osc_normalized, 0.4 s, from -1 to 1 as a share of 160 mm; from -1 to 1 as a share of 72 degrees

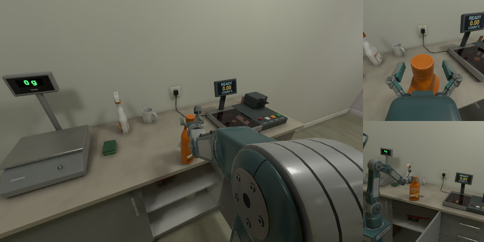R 534 -131 1155, 97 -24 -4, -24 -97 0, 70. Camera 24 121 1504, 78 -32 -54, -38 -93 0

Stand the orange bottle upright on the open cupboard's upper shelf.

[0.003, 0.013, 0.002, 0.000, 0.000, 0.000, 0.14]
